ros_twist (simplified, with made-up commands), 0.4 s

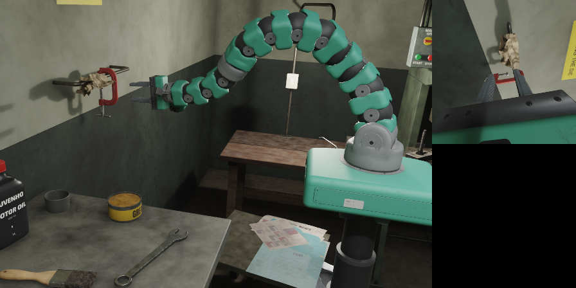R 92 798 1224, 8 99 -9, 1 9 100, 41. Camera -1177 220 1526, 92 20 -33, 23 -97 5

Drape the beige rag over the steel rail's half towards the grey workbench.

finished: true
